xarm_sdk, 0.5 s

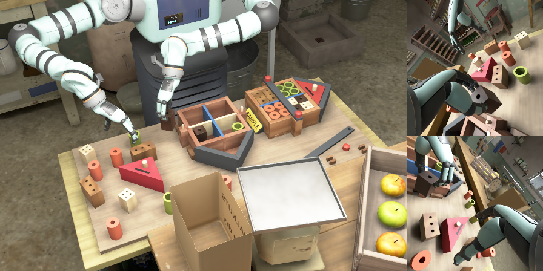R 484 -349 201, 0 0 -100, 77 64 0, 81, tips 13 -10 103, 18 89 104, 3 90 105. L 419 -190 169, 0 -1 -100, -79 62 -1, 32, tips 13 -16 104, 20 -61 105, 6 -61 105. Base. Camera 1480 -457 1107, -68 25 -69, 38 93 -4
right.set_servo_cartesian([484.1, -348.7, 200.8, -179.9, -0.2, 129.9])
right.set_gripper_position(850)
right.move_thumb(12.6, -10.3, 103.3)
right.move_index(17.8, 89.0, 104.3)
right.move_middle(3.4, 89.6, 105.3)
left.set_servo_cartesian([418.7, -190.2, 169.2, -179.6, -0.1, -128.1])
left.set_gripper_position(336)
left.move_thumb(12.8, -16.2, 104.4)
left.move_index(19.8, -60.6, 105.4)
left.move_middle(5.8, -60.7, 105.4)
base.move(0.0, 0.0, 0.0)

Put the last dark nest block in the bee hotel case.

right.set_servo_cartesian([484.4, -348.6, 201.0, -179.9, -0.2, 129.9])
left.set_servo_cartesian([453.5, -127.3, 181.1, -179.7, 0.2, -109.0])
left.set_gripper_position(183)
left.move_thumb(13.4, -26.6, 103.0)
left.move_index(19.2, -54.7, 104.4)
left.move_middle(5.6, -55.1, 104.0)
base.move(0.0, -0.2, 0.0)
